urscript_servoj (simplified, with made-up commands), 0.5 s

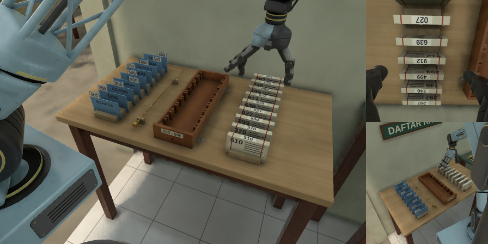R joints 35 44 22 82 -18 58 -106, 780 -281 174, -1 0 -100, -11 99 1, 133, tips 0 -81 177, 30 121 161, 0 75 179, -30 121 161. Torso joints 496. Base. Camera -18 -456 613, 65 41 -64, 52 -85 -2
servoj([0.6081, 0.7756, 0.3782, 1.4225, -0.3100, 1.0137, -1.8437])
rq_move(32)
set_thumb([0.000, -0.081, 0.177])
set_index([0.030, 0.121, 0.161])
set_middle([0.000, 0.075, 0.179])
set_ring([-0.030, 0.121, 0.161])
set_torso([0.496])
set_base([0.000, 0.000, 0.0000])

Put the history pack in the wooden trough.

servoj([0.6056, 0.8249, 0.3665, 1.4150, -0.3339, 0.9621, -1.8595])
rq_move(20)
set_thumb([0.000, -0.082, 0.176])
set_index([0.030, 0.125, 0.157])
set_middle([0.000, 0.081, 0.177])
set_ring([-0.030, 0.125, 0.157])
